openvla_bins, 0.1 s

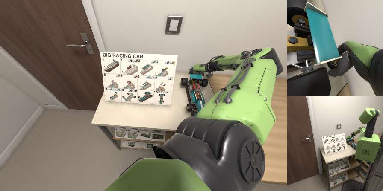R 400 -145 818, 20 47 86, -63 -61 48, 56, tips 15 11 124, 23 83 126, 6 83 125, -10 40 67. Base. Head -38 52. Camera 576, 0 -61 -79

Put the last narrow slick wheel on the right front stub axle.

128 128 128 128 128 128 151 128 128 128 128 128 128 128 128 128 128 128 128 128 128 128 128 128
